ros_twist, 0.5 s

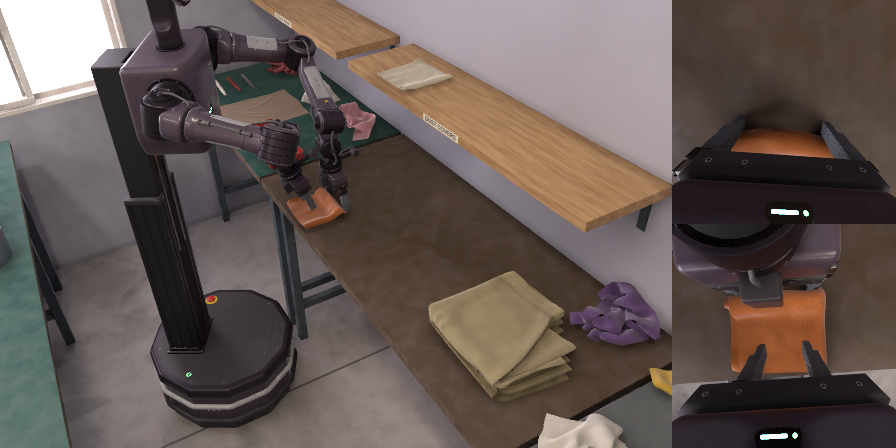R 373 22 53, 29 17 -94, 50 -87 0, 51. L 459 82 13, 7 4 -100, 48 -88 0, 110. Base. Camera 621 -1616 1176, -8 80 -59, 100 5 -7

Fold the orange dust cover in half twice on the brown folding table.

right_twist: {linear: {x: 0.043, y: -0.071, z: -0.008}, angular: {x: 0.00, y: 0.24, z: 0.03}}
right_gripper: {position: 0.036}
left_twist: {linear: {x: 0.000, y: 0.000, z: 0.000}, angular: {x: 0.00, y: 0.00, z: 0.00}}
left_gripper: {position: 0.110}
cmd_vel: {linear: {x: 0.000, y: 0.000}, angular: {z: 0.000}}
